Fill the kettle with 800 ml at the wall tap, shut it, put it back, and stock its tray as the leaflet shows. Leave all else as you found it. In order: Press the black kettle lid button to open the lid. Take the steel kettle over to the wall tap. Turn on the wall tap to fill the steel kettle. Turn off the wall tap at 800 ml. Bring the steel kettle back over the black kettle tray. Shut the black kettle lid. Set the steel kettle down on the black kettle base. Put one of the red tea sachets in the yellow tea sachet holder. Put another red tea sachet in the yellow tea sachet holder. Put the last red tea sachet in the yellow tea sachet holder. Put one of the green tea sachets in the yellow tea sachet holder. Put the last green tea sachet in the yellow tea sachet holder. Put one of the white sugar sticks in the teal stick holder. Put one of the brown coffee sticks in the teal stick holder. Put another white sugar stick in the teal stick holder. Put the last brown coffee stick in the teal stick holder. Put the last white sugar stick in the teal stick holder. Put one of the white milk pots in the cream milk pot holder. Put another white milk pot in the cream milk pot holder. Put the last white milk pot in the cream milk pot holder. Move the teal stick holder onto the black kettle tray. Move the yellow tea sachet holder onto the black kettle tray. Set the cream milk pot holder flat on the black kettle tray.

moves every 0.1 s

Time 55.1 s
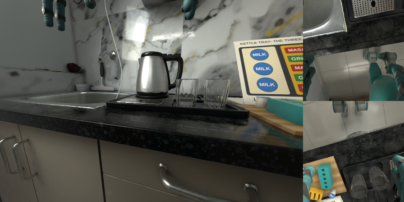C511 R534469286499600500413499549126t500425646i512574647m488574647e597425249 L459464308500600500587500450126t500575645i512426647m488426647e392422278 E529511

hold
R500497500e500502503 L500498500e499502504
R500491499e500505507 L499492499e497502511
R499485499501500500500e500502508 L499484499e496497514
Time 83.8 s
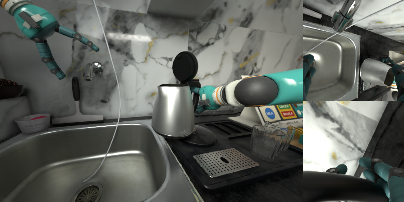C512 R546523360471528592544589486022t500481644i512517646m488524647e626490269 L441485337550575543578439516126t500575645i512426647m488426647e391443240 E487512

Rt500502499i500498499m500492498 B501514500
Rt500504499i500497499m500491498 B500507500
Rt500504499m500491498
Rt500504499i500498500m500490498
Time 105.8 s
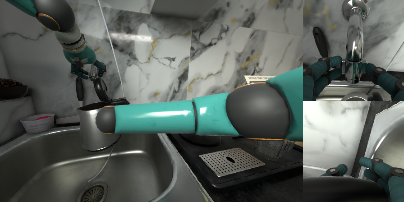C512 R477544365502531595538588471023t500481645i512518646m488525647e546513287 L441495359480552583597502522038t500528645i512473647m488473647e413435254 E487512

Rt500502499i500498499m500492498
Rt500503499i500497499m500491498
Rt500502499 L500499499t500481495i500517495m500517495
Rt500502499i500498499m500489498 Lt500488497i500511497m500510497
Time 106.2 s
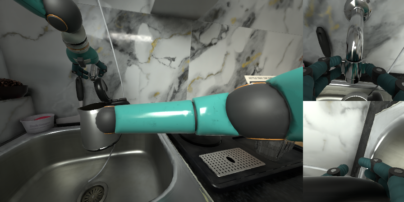C512 R477544365502531595538588471020t500483644i512516645m488526647e546513287 L441495359477552582597503525038t500527645i512472647m488472647e415435255 E487512

L500499498t500498500i500502500m500502500
Ri500499500 Lt500501500i500499500m500499500
L501498497t500502500i500497500m500497500
Rt500501500i500499500 L502496494t500503500i500496500m500496500
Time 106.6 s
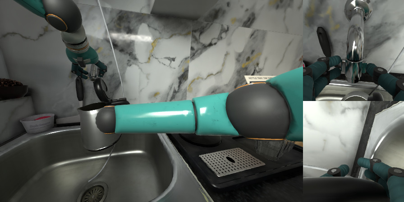C512 R477544365502531595538588471019t500484643i512515645m488526647e546513287 L441495359477552582597503525042t500530645i512470647m488470647e414434254 E487512

L503492487500501500500t500505500i500494500m500494500
L504487480501502499500t500508500i500493500m500493500
Rt500499500i500501500m500490498 L505483474501503498500t500506500
Rt500498501 L505483473500503498500i500497499
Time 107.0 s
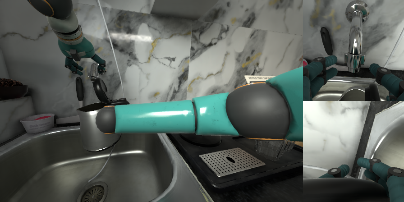C512 R477544365502531595538588471018t500485643i512514645m488526647e546513287 L442490351480552583597502523056t500537645i512464647m488464647e410430249 E487512

Rt500498501i500502501m500491499 L505486478500503498500m500499499
Ri500501500m500491498 L504490484e496490489
Rt500501499m500490498 L502494490500501500500
Rt500501500 L502496495
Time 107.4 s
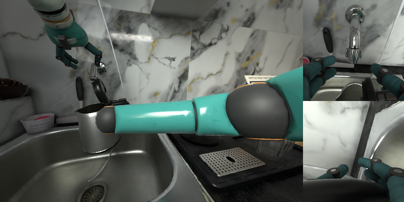C512 R477544365502531595538588471020t500483644i512516645m488526647e547513287 L444486344483552584598500520058t500538645i512463646m488463646e407426244 E487512

Ri500499500 L501497498
Rt500502499i500498500m500489498
hold
Rt500501499m500490498
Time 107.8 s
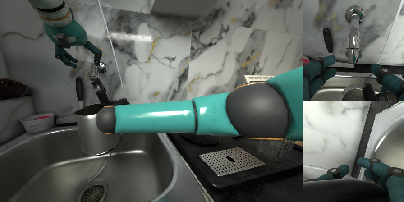C512 R477543365502530595538588471018t500484643i512514645m488525647e547513287 L444485344483552584598500520058t500538645i512463646m488463646e407426243 E487512

Rt500499500i500501500m500491498
Rt500499501 L500499498
Rt500501500i500501500m500490498
Rt500503500i500499500m500488498 L501498498
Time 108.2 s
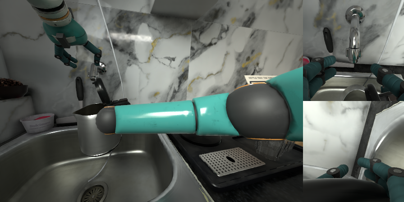C512 R477543365502530595538588472020t500483644i512515645m488526647e547513287 L444485343483552584598500520058t500538645i512463646m488463646e407426243 E487512

Rt500504499
Rt500503499
Rt500501500m500489498
Rt500499500i500501500m500490498
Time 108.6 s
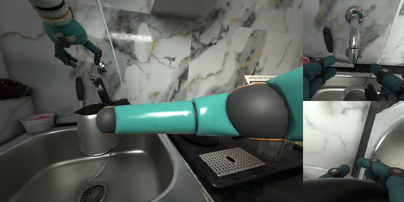C512 R477543365502530595538588472018t500485643i512514645m488526647e547513287 L444485343483552584598500520058t500538645i512463646m488463646e407425243 E487512

R499498502494500505500t500498501i500502501m500491499
R498498505492500505500
R497498507491500505500i500501500m500490498
R497499508491501504500t500501500
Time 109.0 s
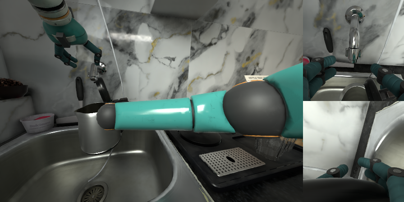C512 R477544367502534594538587468021t500482644i512515646m488527647e545512287 L444485343483552584598500520058t500538645i512463646m488463646e407425243 E487512

R496500508491500504500t500501500m500490498
R496498507491500504500
R497496507491500505500
R497498507490500505500
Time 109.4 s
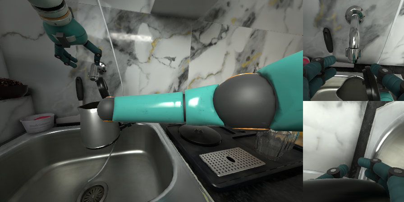C512 R475545371503541591538584461021t500483644i512515645m488526647e541509287 L444485343483552584598500520058t500538645i512463646m488463646e407425243 E487512

R497499507491500504500
R497498506492500505500
R498498504493500505500
R498496502
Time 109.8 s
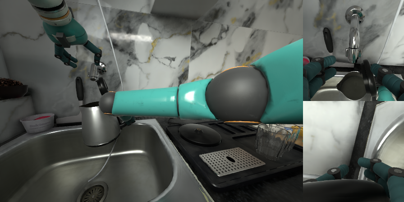C512 R474546374503547588539581455020t500483644i512515645m488525647e538507287 L444485343483552584598500520058t500538645i512463646m488463646e407425243 E487512

Rt500499500i500501500m500492499
R500497499496501506500
hold
Rm500491498
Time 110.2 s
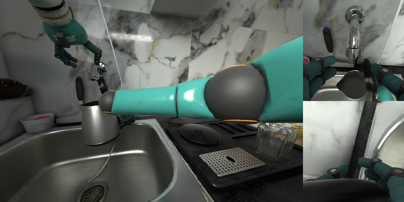C512 R474545374503548588539580455021t500483644i512516645m488526647e537507287 L444485343483552584598500520058t500538645i512463646m488463646e407425243 E487512

Rt500502500i500498500m500489498 L500500500
R502497499 L499504506
R504497498t500502499 L497509514
R505497497t500500499i500501500m500490498 L496512519
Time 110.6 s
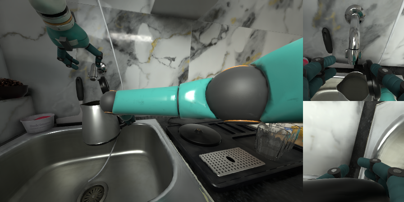C512 R474545374503548588538581455019t500484644i512515645m488526647e538507288 L443487347483552584598500520058t500538645i512463646m488463646e408427245 E487512

R505497497t500498500m500491498 L496512520
R503497498t500497501i500502500 L497511519
Rt500499500i500501500 L497509516
Rt500502500i500498500m500489498 L497508513
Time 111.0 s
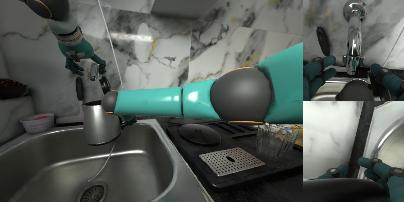C512 R476545373503548588538581455021t500482644i512516645m488526647e540507288 L442492355483552584598500520058t500538645i512463646m488463646e410433251 E487512

Rt500505498i500496499m500487497 L497506510
L499504507
Rt500502500i500499500m500488498 L499502504e503500502
Rt500499501i500501500m500489498 L500501501500500499500
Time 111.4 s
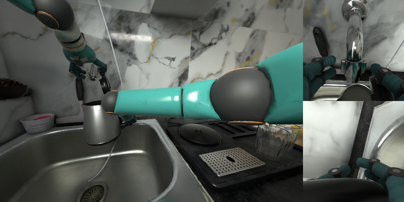C512 R476545373503548588538581455016t500486642i512513645m488526647e540507288 L441495359483552584598500519058t500538645i512463646m488463646e411435253 E487512

Rt500498501m500490498
Rt500497501i500503501m500491499
Rt500497501m500492499 L500499499
Rm500491499 Lt500498500i500502500m500502500
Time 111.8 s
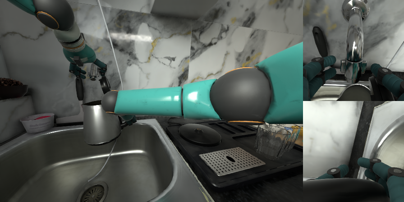C512 R476545373503548588538581455021t500483644i512515645m488527647e540507288 L441495359484552584598499519058t500538645i512463646m488463646e411434253 E487512

Rt500499500m500490498 Lt500495500i500505500m500505500
Rt500501500 L500499499500500501500
Lt500495500i500505500m500505500
Ri500499500 Lt500495500i500505500m500505500
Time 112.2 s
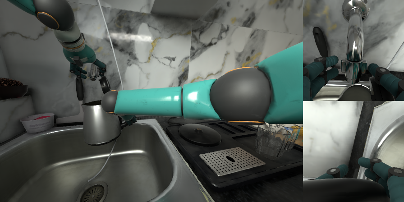C512 R476545373503548588538581455021t500483644i512516646m488527647e540507288 L441495359483552584598500519049t500533645i512467646m488467646e411434253 E487512

Lt500495500i500505500
Ri500500499 Lt500495500i500505500m500504500
Rt500499500i500501500m500491498 Lt500501500i500505500m500504500
L500499499501501500500t500498500i500501500m500501500
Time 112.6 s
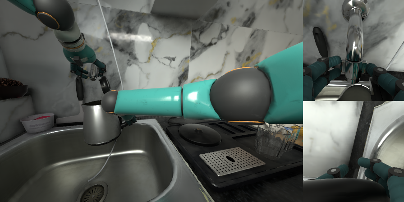C512 R476545373503548588538581455021t500483644i512516645m488527647e540507288 L441495359483552584598500519042t500530646i512471647m488471646e411434253 E487512

L499499499501508496500t500490498i500506499m500506499
Rt500501499i500499500m500490498 L498499499502516491500t500482495i500511497m500511497
Rt500503499i500498499m500489498 L496499499503520488500t500480493i500515496m500515496
Rm500488498 L495499500503521487500i500515496
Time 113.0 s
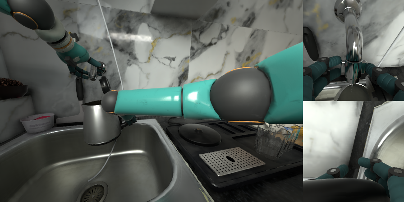C512 R476545373503548588538581455020t500483643i512515645m488526647e540507288 L441495359506551586599489500039t500528645i512472646m488472646e402437248 E487512

L496499500503522487500t500480493i500516496m500516496
L496499500504521487500
Rm500489498 L496499501504521487500e504499503
L496498502504521488500
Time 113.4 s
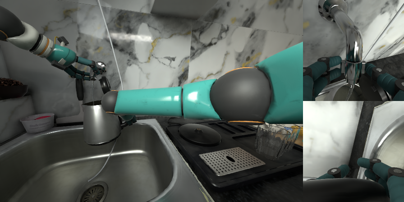C512 R476545373503548588538581455018t500485643i512514645m488526647e540507288 L440495359543543580590470468038t500527645i512472646m488472646e399439246 E487512

Rt500499500 L496498502503522488500
L496498502503521487500
Ri500501500 L497498502503520488500
Rt500501500i500500501 L497498503504519489500
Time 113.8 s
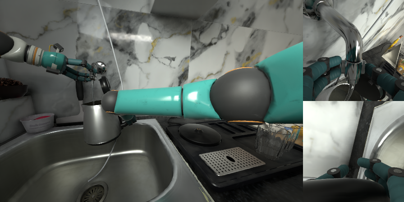C512 R476545373503548588538581455019t500484643i512515645m488526647e540507288 L440495359573530562568457441038t500527645i512472646m488472646e402449253 E487512

Rt500502500i500499500m500488498 L498498501503514491500
hold
L499497500501501499500
Rt500499500i500501500m500489498
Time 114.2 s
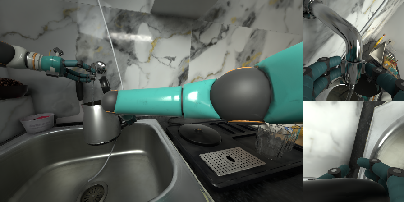C512 R476545373503548588538581455018t500485643i512514645m488526647e540507288 L439495359582523553557453432038t500527645i512472646m488472646e404459258 E487512

Rt500498501i500502501m500490499
Rt500497501i500503501m500491499
hold
hold
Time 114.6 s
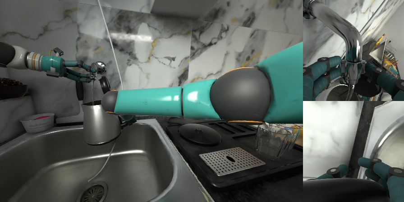C512 R476545373503548588538581455022t500482644i512516646m488527647e540507288 L439496360582523553557453432038t500527645i512472646m488472646e404459258 E487512

hold
Rt500501500i500499500m500489498
hold
hold
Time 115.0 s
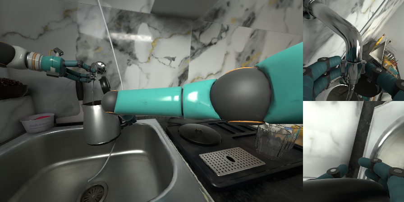C512 R476545373503548588538581455021t500483644i512516646m488527647e540507288 L439496360582523553557453432038t500527645i512472646m488472646e404459258 E487512

hold
Rm500490498
Rt500499500i500501500m500491498 L499497500500499501500
Rt500498500i500502500 L500496500500492504500
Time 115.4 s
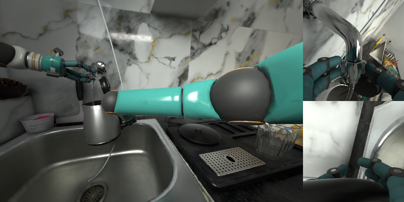C512 R476545373503548588538581455021t500483644i512516646m488527647e540507288 L439496360582523553557453433038t500527645i512472646m488472646e404458258 E487512

L501496499499484508500
Ri500501500 L502496498498480511500
R500496499496500505500t500503499i500497499m500488498 L502496499497478513500
Rt500507498i500494499m500485497 L503496499497477514500
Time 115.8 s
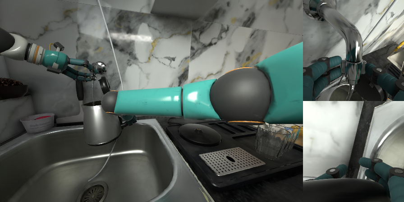C512 R476545373503548588539581455023t500481644i512517646m488527647e540507288 L440495359564533569576460449038t500528645i512472646m488472646e400443249 E487512

Rt500508497i500494498m500484496 L503497499497477514500
L503498499496477514500
Rt500501500i500500499m500486498 L503498498496477513500e495506498
Rt500497501i500503501m500489498 L503499498497477514500
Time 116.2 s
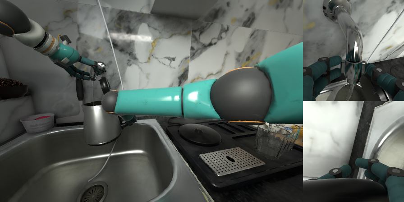C512 R476546373502548588539580455014t500487642i512511644m488527647e540507288 L440495359524548584597479484038t500528645i512472647m488472646e397440245 E487512

Rt500496502i500504502 L503499499497478514500
R500498498m500489498 L504499499497478513500
L504499499497477513500
L503499499498483510500
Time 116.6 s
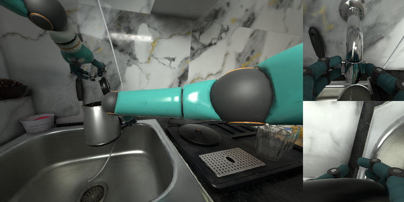C512 R476546373502548588539580455020t500483644i512515645m488527647e540508288 L441495359485552584598500518038t500528645i512472647m488472646e408439253 E487512

hold
L499499498500498501500
L499499498t500482495i500518495m500517495
Rt500499500i500501500m500490498 Lt500483495i500517495m500516495
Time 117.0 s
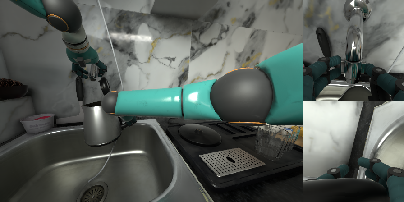C512 R476546373502548588539580455020t500483644i512515645m488527647e540508288 L441495359477552583597503524038t500527645i512472647m488472647e412438255 E487512

Lt500492498i500508498m500508498
L500499497t500500499i500499500m500499500
Rt500502499i500499499m500488498 L500498497t500501500i500498500m500498500
Rt500503499i500498499m500487498 L500498497t500502500i500497500m500497500
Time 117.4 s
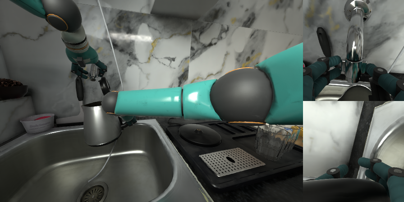C512 R476546373503548588539580455021t500483644i512516645m488527647e540507288 L441495359477552582597503525042t500530645i512471647m488471647e411438255 E487512

Rt500504499i500497499m500486498 L501495492500500500500t500502500i500496500m500496500
Rm500486497 L503490485500501499500t500507500i500492500m500493500e494489490
L505485478501503499500t500508500i500494500e491484485
Rt500501500i500500501m500487497 L506483473500503499500t500506501
